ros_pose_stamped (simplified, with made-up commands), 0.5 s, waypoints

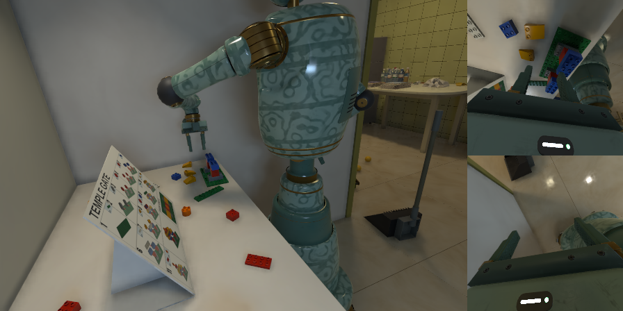R 26 -335 732, -34 -30 -89, -62 78 -3, 110. L 437 146 891, -21 20 -96, -55 -83 -5, 50. Base. Camera -290 874 1240, 55 -75 -37, -83 -56 -8
right_pose: {position: {x: 0.0263, y: -0.3348, z: 0.7323}, orientation: {x: 0.318, y: -0.919, z: 0.091, w: 0.214}}
right_gripper: {position: 0.1100}
left_pose: {position: {x: 0.4372, y: 0.1459, z: 0.8915}, orientation: {x: -0.948, y: 0.282, z: 0.130, w: 0.066}}
left_gripper: {position: 0.0505}
base: {forward: 0.0000, left: 0.0000, turn_left: 0.000}

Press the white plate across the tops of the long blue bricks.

right_pose: {position: {x: 0.0261, y: -0.3346, z: 0.7323}, orientation: {x: 0.318, y: -0.919, z: 0.091, w: 0.214}}
left_pose: {position: {x: 0.5446, y: 0.3010, z: 0.8504}, orientation: {x: -0.994, y: 0.100, z: -0.047, w: 0.017}}
